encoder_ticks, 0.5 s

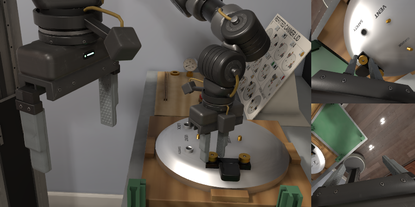R joints 100 44 -113 105 -72 3 150, 502 -329 335, 0 0 -100, 0 -100 0, 110. L joints 51 1 -59 47 -77 -47 88, 534 62 105, 0 0 -100, 53 85 0, 33. Torso joints 946. Base. Camera 777 -625 567, -45 78 -43, 86 50 2
3186,2548,758,3246,1225,2079,3758,110,2623,2055,1377,2584,1166,1514,3045,33,946,0,0,2048

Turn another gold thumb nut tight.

3186,2548,758,3246,1225,2079,3758,110,2620,2054,1385,2582,1166,1507,3075,14,946,0,0,2048
